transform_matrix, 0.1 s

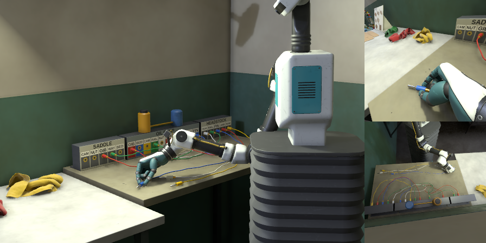R 563 -109 833, 17 68 -72, 96 -26 -3, 1, tips 15 35 124, 16 59 125, 7 43 72, -10 40 64, -21 39 57. Base. Camera 237 1723 1442, 9 -98 -20, -100 -9 -1
matrix: 0.206 0.964 0.167 0.563 0.686 -0.263 0.679 -0.109 0.698 -0.025 -0.715 0.833; gripper: 0.001; thumb: 0.015 0.035 0.124; index: 0.016 0.059 0.125; middle: 0.007 0.043 0.072; ring: -0.010 0.040 0.064; little: -0.021 0.039 0.057
base: 0.000 0.000 0.000

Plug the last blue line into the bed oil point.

matrix: 0.207 0.964 0.165 0.563 0.687 -0.263 0.678 -0.110 0.697 -0.027 -0.716 0.833; gripper: 0.000; thumb: 0.016 0.044 0.121; index: 0.017 0.049 0.122; middle: 0.007 0.043 0.069; ring: -0.010 0.040 0.061; little: -0.020 0.039 0.054
